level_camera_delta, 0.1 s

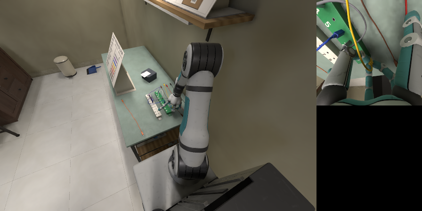R 111 741 561, -15 98 -11, 56 0 -83, 7, tips 0 -11 133, 106 -35 135, 8 10 133, -7 8 132, -104 -34 137. Base. Head -25 51. Camera 780, 0 78 63, 100 0 0

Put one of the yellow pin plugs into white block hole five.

R494499496495500509497t500502499i500500500m498498498r501499499l496499496 B500500500
